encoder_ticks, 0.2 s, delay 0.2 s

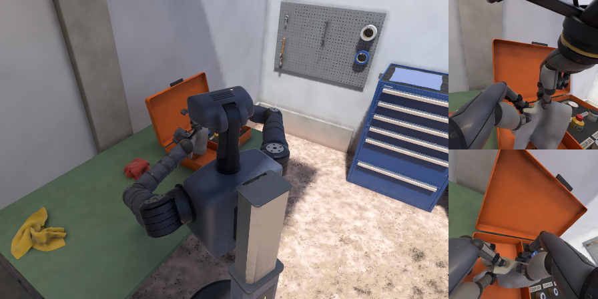R joints 87 46 -81 94 54 -74 61, 655 -237 987, 7 1 -100, 98 -17 7, 1, tips 12 33 125, 23 47 125, 7 52 125, -10 42 56, -22 42 51. L joints 60 1 -71 84 -3 -58 109, 635 -188 968, 41 -66 -63, -91 -24 -34, 1, tips 15 -34 126, 25 -50 126, 7 -50 127, -11 -43 56, -22 -42 51. Torso joints 648. Base. Camera -513 429 1803, 66 -48 -58, -59 -81 1
3040,2572,1121,3115,2664,1206,2740,1,12,33,125,23,47,125,7,52,125,-10,42,56,-22,42,51,2727,2061,1245,3003,2015,1386,3288,1,15,-34,126,25,-50,126,7,-50,127,-11,-43,56,-22,-42,51,648,0,0,2048

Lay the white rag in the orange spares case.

3043,2558,1115,3036,2741,1317,2579,0,16,50,121,22,43,123,6,46,122,-11,42,56,-21,41,52,2775,2083,1261,2944,2176,1463,3197,0,16,-48,122,22,-43,123,6,-43,123,-11,-43,55,-21,-41,51,647,0,0,2048
